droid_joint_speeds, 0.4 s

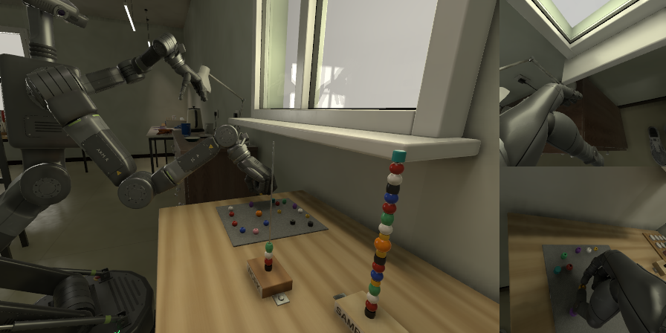R joints 29 16 28 96 -11 -89 31, 487 -532 44, 12 6 -99, 46 -89 0, 1, tips 18 34 106, 19 56 108, 7 44 66, -10 41 59, -22 41 54. L joints 116 3 -80 82 73 -97 77, 497 -86 362, 0 0 -100, -100 0 0, 96, tips 15 12 123, 21 -106 124, 4 -106 125, -13 -107 122, -28 -104 102. Torso joints 243. Camera -2 -1010 315, 65 72 -25, 74 -67 2

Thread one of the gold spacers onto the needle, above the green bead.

[0.01, 0.39, 0.36, 0.16, 0.52, -0.34, -0.54, 1.00, 0.000, 0.000, 0.000, 0.000, 0.000, 0.000, 0.000, 0.000, 0.000, 0.000, 0.000, 0.000, 0.000, 0.000, 0.000, 0.00, 0.00, 0.00, 0.00, 0.00, 0.00, 0.00, 0.00, 0.000, 0.000, 0.000, 0.000, 0.000, 0.000, 0.000, 0.000, 0.000, 0.000, 0.000, 0.000, 0.000, 0.000, 0.000, 0.000]
